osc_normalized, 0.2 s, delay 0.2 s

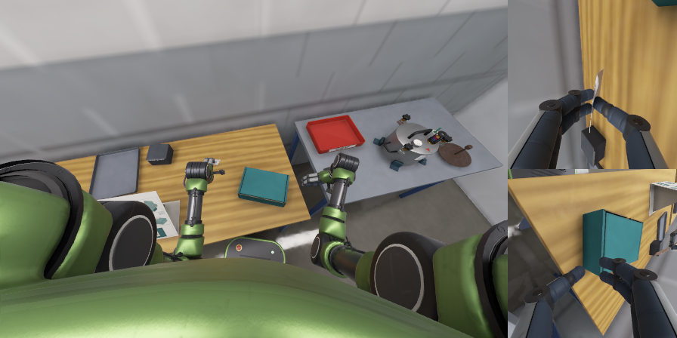R 466 -219 140, -5 67 -74, -5 74 67, 20, tips 0 -19 146, 12 18 147, -12 17 147. L 501 280 179, 80 13 -58, -58 -6 -81, 0, tips 0 7 144, 12 -5 146, -12 -6 145. Base. Camera 96 7 952, 46 6 -89, 12 -99 0

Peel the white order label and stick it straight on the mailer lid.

[0.000, 0.000, 0.000, 0.000, 0.000, 0.000, 0.68, 0.000, 0.000, 0.000, 0.000, 0.000, 0.000, 0.000, 0.000, 0.000, -0.091, -0.288, 0.006, 0.023, -0.082, -0.049, 1.00, 0.000, 0.000, 0.000, 0.000, 0.000, 0.000, 0.000, 0.000, 0.000, 0.000, 0.000, 0.000]
